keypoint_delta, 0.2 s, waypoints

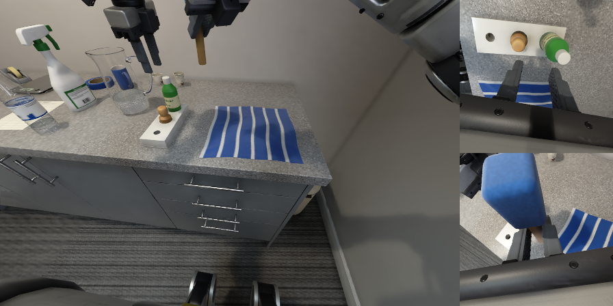R -64 50 400, -47 62 63, 80 0 60, 16. L -215 134 471, -1 99 13, 24 -12 96, 37. Base. Head 8 46. Camera 631, 0 72 69, 100 0 0

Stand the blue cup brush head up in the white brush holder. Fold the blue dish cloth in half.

R473531499505502500477502482 L499483517491506486513498482 B500500500
